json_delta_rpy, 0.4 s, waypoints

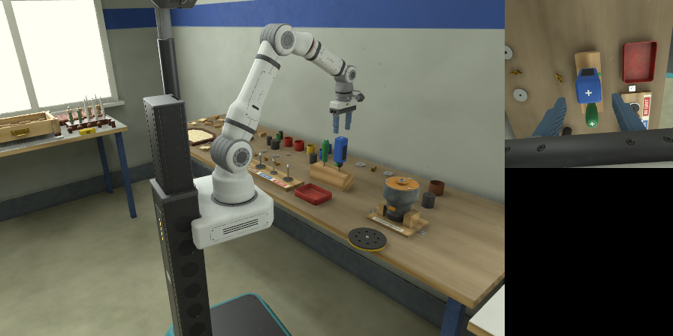R 600 80 1027, 0 0 -100, -99 -17 0, 63. Base. Camera -399 -1061 1484, 41 82 -39, 89 -46 -4

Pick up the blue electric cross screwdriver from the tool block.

{"arm": {"position": {"x": 1.6, "y": -2.1, "z": -96.8}}, "base": {"forward": 0.2, "left": 0.0, "turn_left": 0.0}}
